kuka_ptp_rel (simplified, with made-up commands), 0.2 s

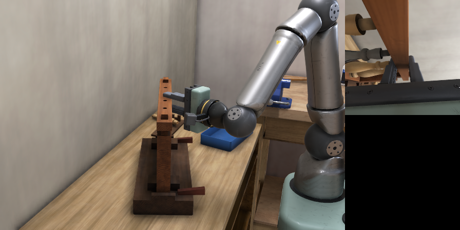R joints -27 9 28 129 -101 85 46, 460 206 233, 92 -39 -1, 1 0 100, 21. Torso joints 247. Base. Camera 134 1178 568, 29 -89 -34, -95 -31 2

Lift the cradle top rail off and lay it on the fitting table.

PTP_REL {A1 0.07, A2 -0.41, A3 -0.01, A4 -0.27, A5 0.18, A6 -0.29, A7 -0.31}
GRIP(0.1)
